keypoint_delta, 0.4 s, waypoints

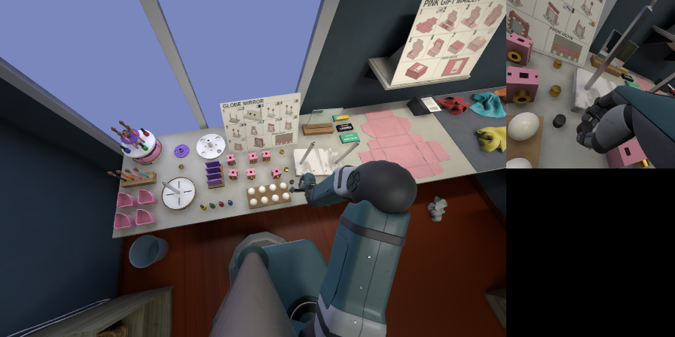R 254 848 271, -12 99 6, 43 0 90, 17, tips 16 31 124, 24 63 125, 6 63 125. Base. Head 80 67. Camera 913, 0 92 39, 100 0 0

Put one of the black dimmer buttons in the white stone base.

R562479559505500515495500487t501512496i499495498m500495498 E500500
